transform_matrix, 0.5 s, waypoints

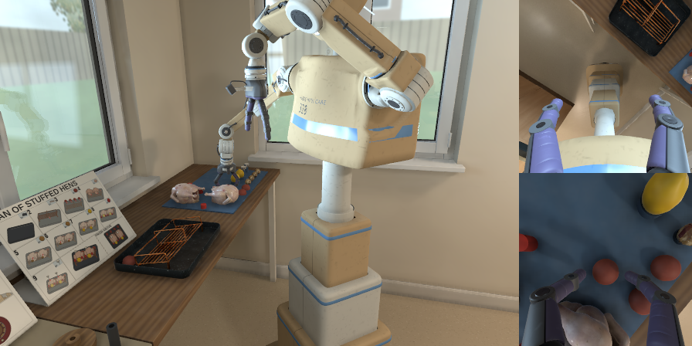R 181 -670 36, -3 -24 -97, -99 12 0, 58, tips 0 -38 146, 0 37 146. L 284 -20 453, 0 0 -100, 0 -100 0, 126, tips 0 75 146, 0 -74 147. Base. Camera 684 908 659, -38 -87 -32, -91 41 -3
right matrix: -0.114 -0.993 -0.033 0.181 -0.964 0.118 -0.238 -0.670 0.240 0.004 -0.971 0.036; gripper: 0.058; thumb: 0.000 -0.038 0.146; index: 0.000 0.037 0.146
left matrix: 1.000 -0.001 -0.001 0.284 -0.001 -1.000 0.000 -0.020 -0.001 0.000 -1.000 0.453; gripper: 0.126; thumb: 0.000 0.075 0.146; index: 0.000 -0.074 0.147
base: 0.000 0.000 0.000

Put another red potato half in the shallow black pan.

right matrix: -0.122 -0.992 -0.027 0.181 -0.962 0.125 -0.244 -0.671 0.246 -0.003 -0.969 0.025; gripper: 0.056; thumb: 0.000 -0.035 0.146; index: 0.000 0.034 0.146
left matrix: 1.000 -0.001 0.000 0.284 -0.001 -1.000 0.002 -0.020 0.000 -0.002 -1.000 0.453
base: 0.000 0.000 -0.001
